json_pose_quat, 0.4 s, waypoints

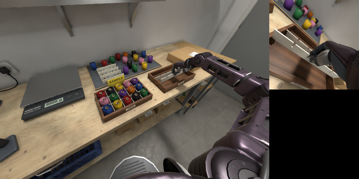R 547 -436 71, 12 -4 -99, 98 17 11, 0, tips 14 35 104, 24 43 105, 6 45 105, -8 36 47, -18 35 43. Base. Camera 127 -25 460, 66 -18 -73, -27 -96 0
{"arm": {"position": [0.547, -0.436, 0.071], "rotation": [0.061, 0.643, 0.763, 0.022], "gripper": 0.000, "thumb": [0.014, 0.035, 0.104], "index": [0.024, 0.043, 0.105], "middle": [0.006, 0.045, 0.105], "ring": [-0.008, 0.036, 0.047], "little": [-0.018, 0.035, 0.043]}, "base": [0.000, 0.000, 0.000]}

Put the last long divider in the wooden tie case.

{"arm": {"position": [0.547, -0.436, 0.064], "rotation": [0.049, 0.644, 0.763, 0.033], "thumb": [0.019, 0.066, 0.086], "index": [0.016, 0.030, 0.098], "middle": [0.004, 0.029, 0.095]}}
